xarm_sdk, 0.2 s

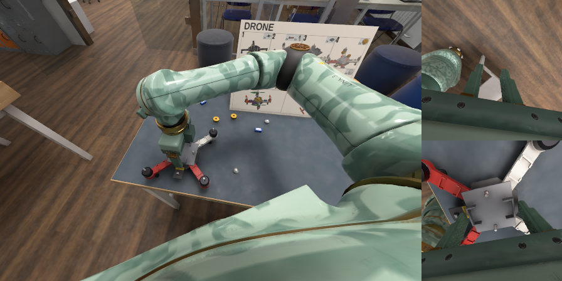R 384 -15 56, -1 -1 -100, 87 -48 0, 88. L 437 519 121, 0 0 -100, 100 3 0, 31. Base. Head -20 57. Camera 157 -24 439, 51 -19 -84, -34 -94 0
right.set_servo_cartesian([384.4, -15.4, 56.1, -179.7, 0.5, 61.0])
right.set_gripper_position(677)
left.set_servo_cartesian([437.4, 519.2, 121.4, 179.8, 0.0, 91.8])
left.set_gripper_position(240)
base.move(0.0, 0.0, 0.0)
head.move(-20.0, 57.2)

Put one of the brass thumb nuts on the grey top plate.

right.set_servo_cartesian([384.9, -15.2, 60.7, -179.8, 0.5, 61.0])
left.set_servo_cartesian([437.3, 519.3, 121.4, 179.8, 0.0, 91.8])
base.move(0.0, 0.1, 0.0)
